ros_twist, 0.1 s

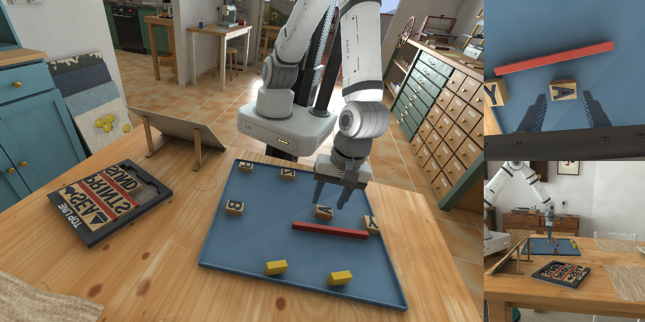R 394 352 57, 0 0 -100, 37 -93 0, 50. Base. Camera 865 386 460, -68 -43 -59, -58 81 8

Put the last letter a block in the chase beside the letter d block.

twist: {linear: {x: 0.000, y: 0.000, z: 0.000}, angular: {x: 0.00, y: 0.00, z: 0.00}}
gripper: {position: 0.050}
cmd_vel: {linear: {x: 0.000, y: 0.000}, angular: {z: 0.00}}
